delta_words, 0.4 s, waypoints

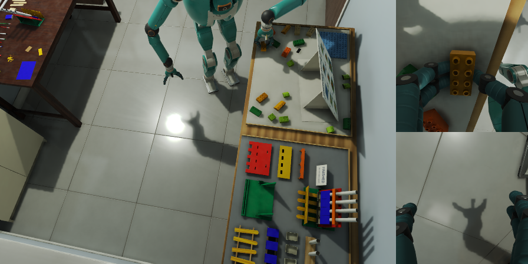R -400 1964 1339, -1 100 0, 95 1 33, 126, tips 0 -75 146, 12 74 147, -12 74 147. L 257 1490 1234, 0 100 0, -100 0 5, 25, tips 0 21 145, 12 -21 146, -12 -21 146. Base. Camera 2304, -9 91 41, 99 10 0

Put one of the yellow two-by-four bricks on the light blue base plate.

R right 0i500500500m500500500 L left 1 up 72 close 15t500470485i500525490m500525490 B500500500
